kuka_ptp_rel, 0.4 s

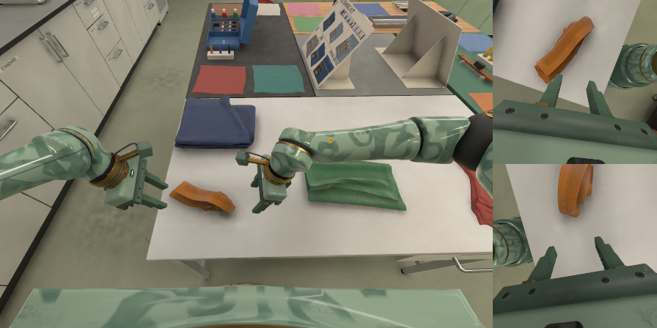R joints 79 30 -102 113 -127 69 -25, 362 -26 915, -2 32 -95, 100 4 0, 68. L joints 42 68 -56 131 99 -79 -3, 342 212 964, 7 -41 -91, -98 -17 0, 44. Torso joints 388. Base. Head 0 55. Camera 122 0 1414, 57 0 -82, 0 -100 0

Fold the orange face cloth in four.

R: PTP_REL {A1 -3.47, A2 -7.31, A3 -0.74, A4 -7.21, A5 -3.02, A6 -0.88, A7 3.01}
